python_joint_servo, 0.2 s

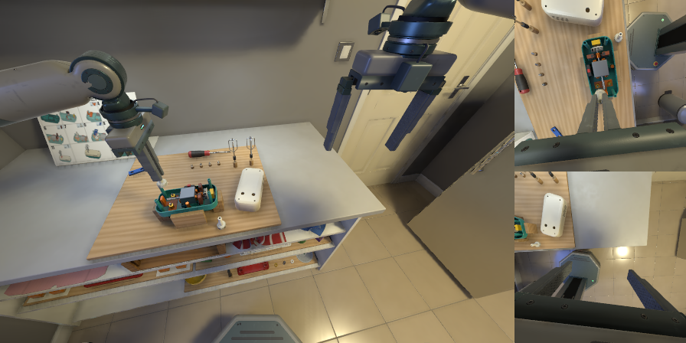R joints 126 47 -92 117 -56 100 -107, 451 -224 1194, 0 0 -100, 0 -100 0, 128. L joints 106 57 -89 122 105 -97 -14, 492 290 1059, 1 1 -100, -99 -17 -1, 11. Torso joints 677. Base. Camera 137 0 1407, 73 0 -69, 0 -100 0
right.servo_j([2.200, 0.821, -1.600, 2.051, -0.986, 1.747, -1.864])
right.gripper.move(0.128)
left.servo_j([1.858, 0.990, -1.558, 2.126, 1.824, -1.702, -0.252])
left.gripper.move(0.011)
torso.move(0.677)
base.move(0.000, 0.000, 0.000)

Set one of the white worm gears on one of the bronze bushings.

right.servo_j([2.200, 0.820, -1.601, 2.050, -0.987, 1.747, -1.865])
left.servo_j([1.824, 1.003, -1.561, 2.231, 1.815, -1.662, -0.164])
left.gripper.move(0.000)
